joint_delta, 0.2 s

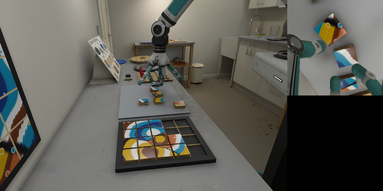R joints 11 33 106 2 39 43, 584 -99 72, 5 1 -100, 56 -83 2, 56, tips 0 -36 147, 113 -37 129, 21 29 147, -21 29 147, -113 -36 129. Torso joints 710. Camera 451 714 364, 23 -88 -41, -97 -24 -4

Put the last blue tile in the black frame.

R551550417486548575501t500499500i500500499m500500500r500501500l500500500
